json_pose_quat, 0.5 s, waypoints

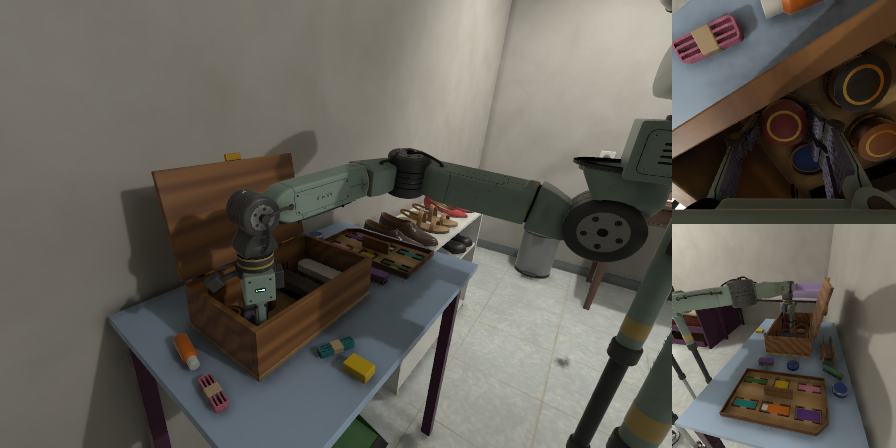R 679 404 36, 0 1 -100, 88 -48 0, 55. Base. Camera 263 700 456, 58 -73 -36, -77 -63 3
{"arm": {"position": [0.679, 0.404, 0.036], "rotation": [0.002, -0.859, -0.511, -0.004], "gripper": 0.055}, "base": [0.000, 0.000, 0.000]}

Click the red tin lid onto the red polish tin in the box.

{"arm": {"position": [0.679, 0.404, 0.035], "rotation": [0.005, -0.859, -0.512, -0.001], "gripper": 0.070}}
